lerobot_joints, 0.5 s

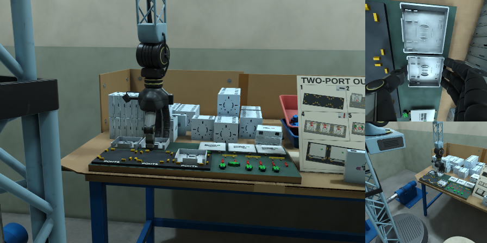R joints -16 75 0 99 13 3 -18, 640 166 46, 6 3 -100, 93 35 6, 82, tips 0 -56 176, 30 50 178, 0 49 178, -30 49 178. Torso joints 798. Base. Camera -257 -421 339, 86 46 -21, 47 -88 1
{"j1.pos": -15.8, "j2.pos": 74.9, "j3.pos": -0.1, "j4.pos": 98.9, "j5.pos": 13.4, "j6.pos": 2.8, "j7.pos": -18.4, "grip.pos": 54, "thumb_x.pos": 0.0, "thumb_y.pos": -55.8, "thumb_z.pos": 175.8, "index_x.pos": 30.3, "index_y.pos": 49.6, "index_z.pos": 177.9, "middle_x.pos": 0.0, "middle_y.pos": 49.4, "middle_z.pos": 177.8, "ring_x.pos": -30.3, "ring_y.pos": 49.2, "ring_z.pos": 178.0, "t1.pos": 797.9, "forward.pos": 0.0, "left.pos": 0.0, "turn_left.pos": 0.0}

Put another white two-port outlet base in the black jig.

{"j1.pos": -15.4, "j2.pos": 72.6, "j3.pos": 0.1, "j4.pos": 101.4, "j5.pos": 13.2, "j6.pos": 2.5, "j7.pos": -18.5, "grip.pos": 44, "thumb_x.pos": 0.0, "thumb_y.pos": -46.8, "thumb_z.pos": 175.6, "index_x.pos": 30.3, "index_y.pos": 44.7, "index_z.pos": 177.8, "middle_x.pos": 0.0, "middle_y.pos": 44.5, "middle_z.pos": 177.7, "ring_x.pos": -30.3, "ring_y.pos": 43.1, "ring_z.pos": 178.0, "t1.pos": 797.8, "forward.pos": 0.0, "left.pos": 0.0, "turn_left.pos": 0.0}
